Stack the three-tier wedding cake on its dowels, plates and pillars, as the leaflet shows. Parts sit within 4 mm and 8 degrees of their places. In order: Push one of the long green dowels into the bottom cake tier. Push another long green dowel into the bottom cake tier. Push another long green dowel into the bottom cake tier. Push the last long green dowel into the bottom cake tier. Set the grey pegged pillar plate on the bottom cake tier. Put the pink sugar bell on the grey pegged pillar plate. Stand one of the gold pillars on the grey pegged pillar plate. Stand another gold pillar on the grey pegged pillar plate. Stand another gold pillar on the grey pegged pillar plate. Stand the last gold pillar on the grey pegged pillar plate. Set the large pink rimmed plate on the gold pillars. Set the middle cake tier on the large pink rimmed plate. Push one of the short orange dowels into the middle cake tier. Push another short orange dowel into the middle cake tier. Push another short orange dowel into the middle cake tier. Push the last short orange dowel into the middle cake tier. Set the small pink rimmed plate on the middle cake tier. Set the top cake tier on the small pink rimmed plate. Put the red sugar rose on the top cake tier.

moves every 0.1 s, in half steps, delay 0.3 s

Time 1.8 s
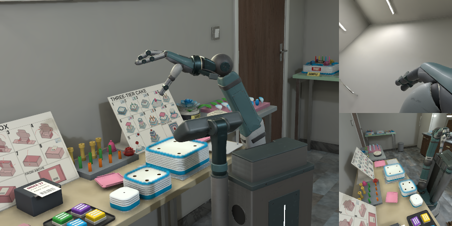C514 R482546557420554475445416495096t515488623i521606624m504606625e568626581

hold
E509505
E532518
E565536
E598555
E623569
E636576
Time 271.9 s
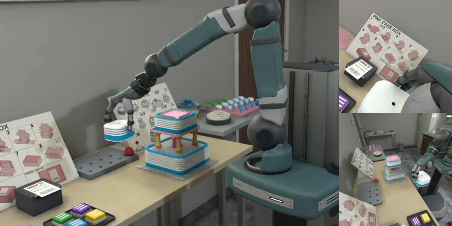C514 R453585569484598486419495559078t515503625i524596626m506596625e563501532

hold
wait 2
B495500500
B487500500
B478500499
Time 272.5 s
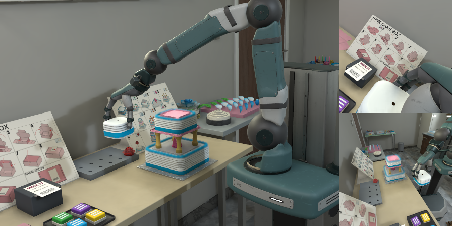C514 R453584568484598486419495559078t515503625i524596626m506596625e563501532

R503496503 B469500499
B461500499
B454500498
B447500498
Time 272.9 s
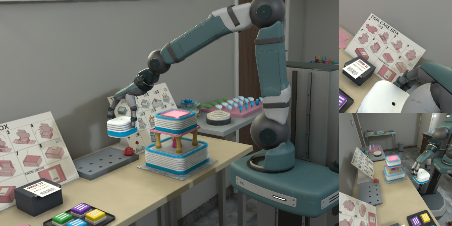C514 R457584572484598486419495559078t515503625i524596626m506596625e567501535

B441500498
B437500498
B434500497
B433500497
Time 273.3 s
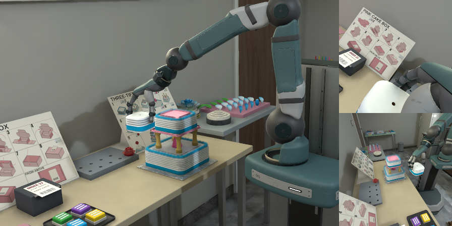C514 R473584585484598486419495559078t515503625i524596626m506596625e583501548

B432500498
B432500498
B434500497
R500500500 B437500497
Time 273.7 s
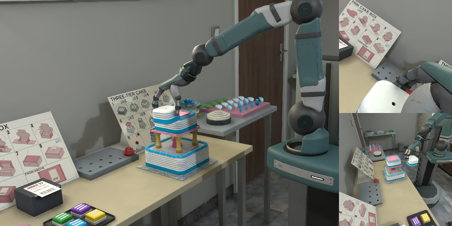C514 R495584604484598486420495560078t515503625i524596626m506596625e605501566

B441500498
B447500498
B454500498
B461500499
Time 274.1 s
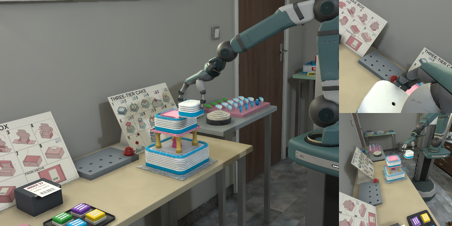C514 R521584625484598486420495560078t515503625i524596626m506596625e633501588

B469500499
B477500499
B486500500
hold
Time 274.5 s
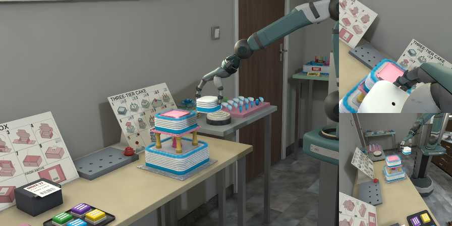C514 R535584636483598486421495561078t515503625i524596626m506596625e644501598

hold
hold
hold
R499498503
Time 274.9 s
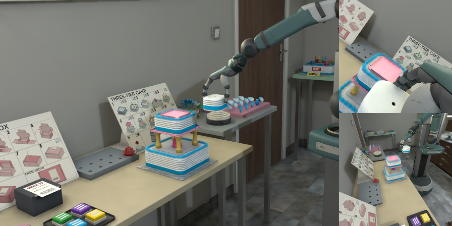C514 R541584641483598486421495561078t515503625i524596626m506596625e650501602

R481500508
R464502517
R446504526498502501500
R436504533
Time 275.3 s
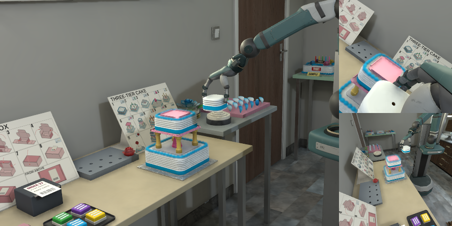C514 R540584641484598486421495561078t515503625i524596626m506596625e649501602

R430504535498502501500
R428504536498502501500
R428504536499502503500
R427504534499502503500
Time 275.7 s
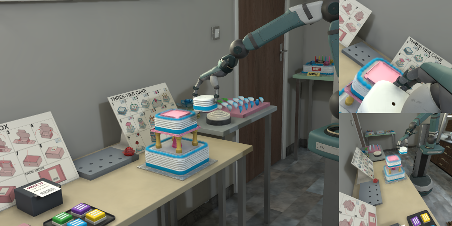C514 R527585647484598486421496562078t515503625i524596626m506596625e634504608

R432504534499502503500
R437504532499502503500
R451502524
R468500517
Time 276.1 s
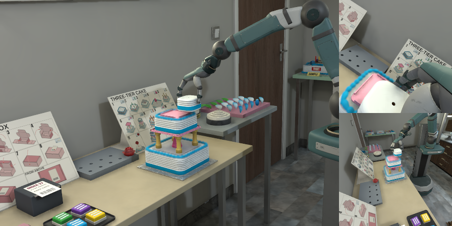C514 R513586653483597485422497563078t515503625i524596626m506596625e623507613

R486498508
R496498502500500500500
hold
hold
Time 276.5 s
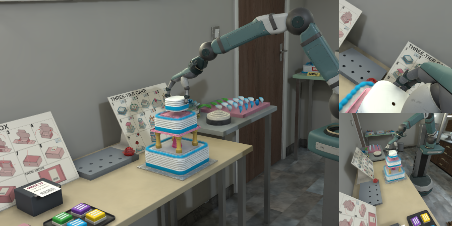C514 R502587659483597485423497564078t515503625i524596626m506596625e613513617

R500506494
R497512486499500503500
R497516486
R499514492
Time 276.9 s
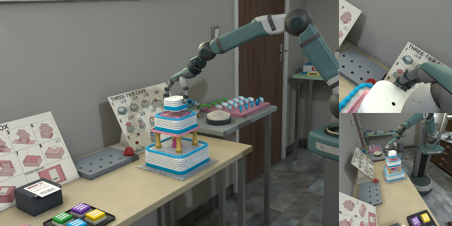C514 R501587659483597485423497564078t515503625i524596626m506596625e613513617

R501512497
R500510500
R500506500
hold
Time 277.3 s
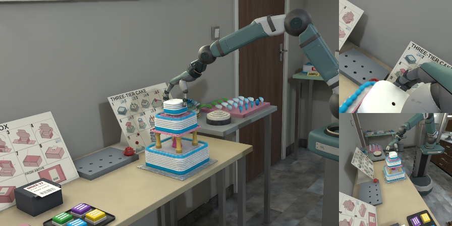C514 R501590657482597484423496564078t515503625i524596626m506596625e612513617

hold
hold
R499500498
hold
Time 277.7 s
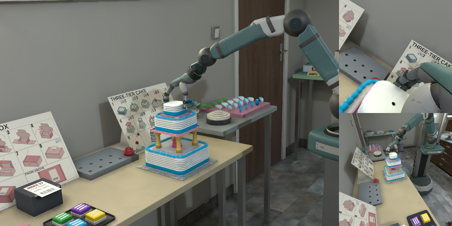C514 R501592657482597484423496564078t515503625i524596626m506596625e612514617

R499502498t501506500i499497500
R500502500t500502500i500499500m500499500
R500502500t500499500i500501500m500501500
R500502500499500498500t500497500i500503500m500504500
Rt500495500i500502501m500506500
Rt500485498i500508499m500510500
Rt500488499
hold
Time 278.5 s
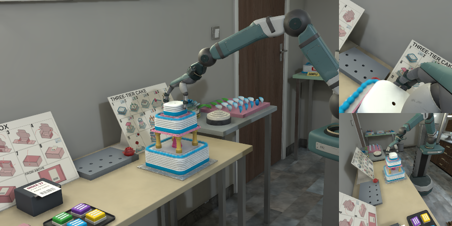C514 R501592656482597484423496564081t515501624i524597626m506597625e611514617

Ri500502499m500501500
hold
hold
hold
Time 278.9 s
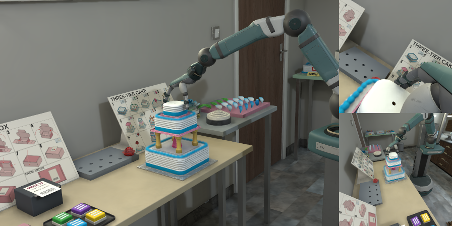C514 R501593656482597484423497564096t515488623i524605625m507607625e611514617

Ri500504499
Ri500505498
hold
Ri500501500
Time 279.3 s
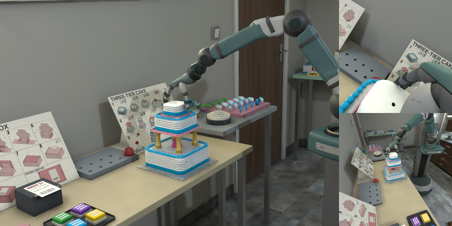C514 R501593656482597484423497564096t515488623i524602625m507607625e611514617

hold
hold
hold
hold
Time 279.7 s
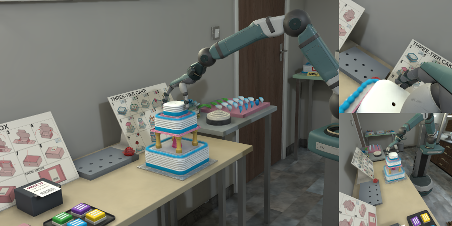C514 R501593656482597484423497564096t515488623i524607624m507607625e611514617

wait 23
R500476500
R500454500
R502450499
R500460500
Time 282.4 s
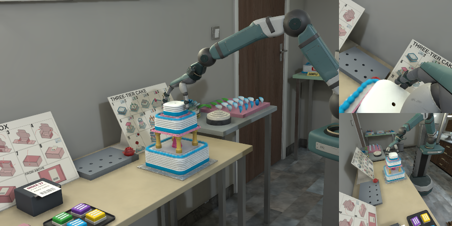C514 R501591656483597484423497564096t515488623i524606624m507606625e612513617

R500478500
R500492500
hold
hold
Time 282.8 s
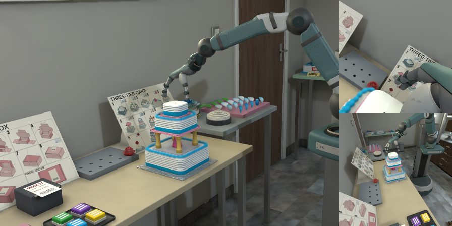C514 R501582656482597484423497564096t515488623i524606624m507606625e614512616

hold
R499500498
B503500498
B509500496
B517500493
B526500490
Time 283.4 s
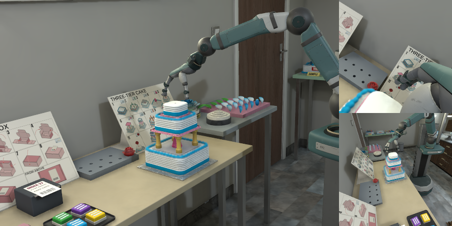C514 R501582656482597484423497564096t515488623i524606624m507606625e614512616

B534500487
B541499484
B547499481
B553499480
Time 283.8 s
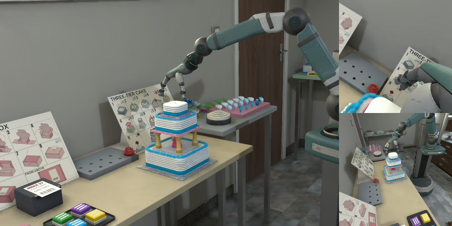C514 R496582655482597484424497565096t515488623i524606624m507606625e608512613

R498500501 B558499478
B562499476
B565498475
B568498473
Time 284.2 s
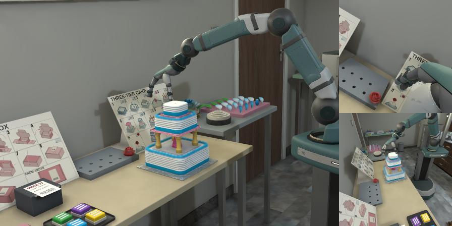C514 R480582652481597485428497570096t515488623i524606624m507606625e587512601

B569498474
B569498474
B569498474
B568498475
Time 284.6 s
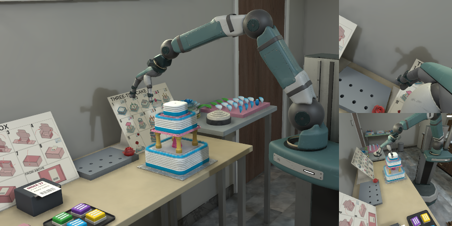C514 R461582650480597487434497575096t515488623i524606624m507606625e562512591

B565498476
B561499477
B556499479
B550499480
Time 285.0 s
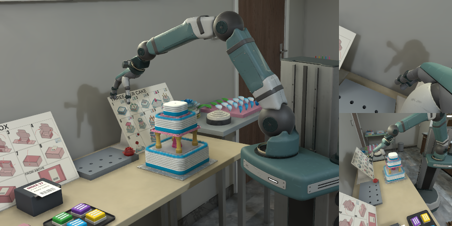C514 R442582649479597488440497580096t515488623i524606624m507606625e543512583

B544499482
R502500499 B538499486
B531499489
B523500492
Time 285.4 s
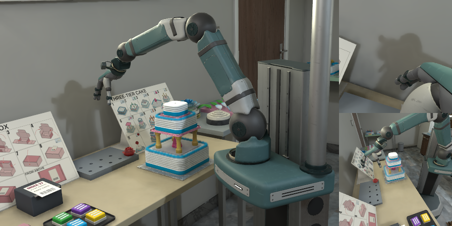C514 R425582649478597490446497584096t515488623i524606624m507606625e521512577

B515500495
hold
hold
hold
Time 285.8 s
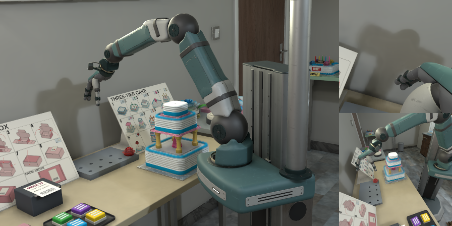C514 R415582649478597490449497586096t515488623i524606624m507606625e509512574

hold
hold
B500500500
hold
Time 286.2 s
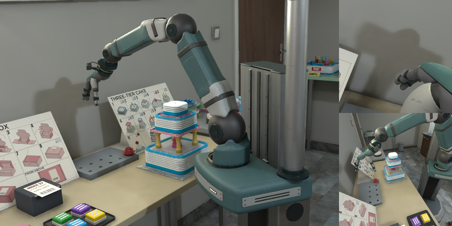C514 R415582650478597490449497586096t515488623i524606624m507606625e507512574

hold
hold
hold
hold
hold
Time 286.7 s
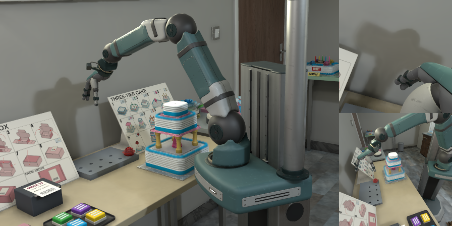C514 R415582649478597490449497586096t515488623i524606624m507606625e507512574

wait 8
R519500518499498493500t500504501i500496501m500498500
R540500539499496484500t500515501i500485501m500488500
R559500557498494477500i500485501m500488500
R571502568497492473500t500507501m500488500
R575510572496490471500t500504500m500495500
R575526572493490471500t500503500m500499500
